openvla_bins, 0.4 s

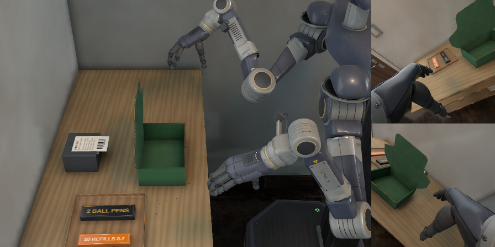R 9 -205 1578, -8 86 50, -97 5 -24, 96, tips 15 -12 123, 21 106 124, 4 106 125, -13 107 122, -28 104 102. L 124 156 1147, -14 69 71, 99 7 13, 96, tips 15 12 123, 21 -106 124, 4 -106 125, -13 -107 122, -28 -104 102. Base. Camera 1830, 0 -79 -62

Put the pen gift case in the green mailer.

128 128 128 128 128 128 255 128 128 128 128 128 128 128 128 128 128 128 128 128 128 128 128 128 128 128 128 128 255 128 128 128 128 128 128 128 128 128 128 128 128 128 128 128 166 172 141
